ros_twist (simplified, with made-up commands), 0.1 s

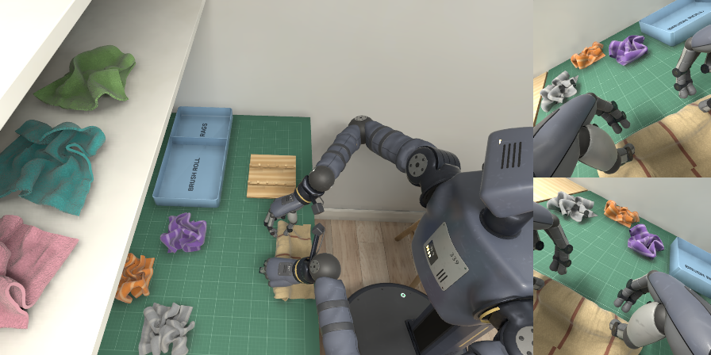R 461 -234 835, 6 26 -96, 99 -13 2, 18, tips 16 32 124, 23 65 124, 7 65 124, -10 42 59, -22 41 54. L 485 -106 835, -4 -26 -96, -97 24 -3, 22, tips 15 -30 123, 24 -67 124, 6 -67 124, -10 -41 59, -22 -40 54. Base. Camera 581 355 1840, -8 -62 -78, -99 12 0

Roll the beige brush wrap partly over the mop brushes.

right_twist: {linear: {x: 0.007, y: -0.002, z: 0.013}, angular: {x: 0.00, y: 0.00, z: 0.00}}
right_gripper: {position: 0.014}
right_thumb: {thumb_x: -0.009, thumb_y: 0.008, thumb_z: 0.009}
right_index: {index_x: 0.000, index_y: 0.000, index_z: 0.000}
right_middle: {middle_x: 0.000, middle_y: 0.000, middle_z: 0.000}
right_ring: {ring_x: 0.000, ring_y: 0.000, ring_z: 0.000}
right_little: {little_x: 0.000, little_y: 0.000, little_z: 0.000}
left_twist: {linear: {x: 0.000, y: -0.001, z: 0.009}, angular: {x: 0.00, y: 0.00, z: 0.00}}
left_gripper: {position: 0.019}
left_thumb: {thumb_x: 0.000, thumb_y: 0.000, thumb_z: 0.000}
left_index: {index_x: 0.000, index_y: 0.000, index_z: 0.000}
left_middle: {middle_x: 0.000, middle_y: 0.000, middle_z: 0.000}
left_ring: {ring_x: 0.000, ring_y: 0.000, ring_z: 0.000}
left_little: {little_x: 0.000, little_y: 0.000, little_z: 0.000}
cmd_vel: {linear: {x: 0.000, y: 0.000}, angular: {z: 0.00}}
